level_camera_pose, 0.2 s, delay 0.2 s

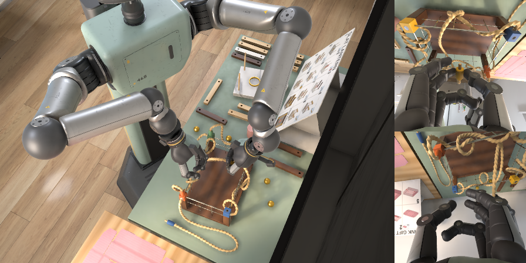R -64 1185 588, 38 90 -23, 51 0 86, 15, tips 0 -17 145, 23 19 147, 0 16 146, -23 -21 97. L 38 1231 635, -40 90 16, -38 -1 -92, 11, tips 0 14 144, 23 -25 146, 0 -14 148, -23 22 97. Base. Camera 1442, -5 85 52, 100 6 0
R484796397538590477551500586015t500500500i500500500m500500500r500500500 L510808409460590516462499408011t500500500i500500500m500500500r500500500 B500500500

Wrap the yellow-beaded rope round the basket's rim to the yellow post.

Rr500500501 L510808408460590516462499408000t500494498m500508497r500500501
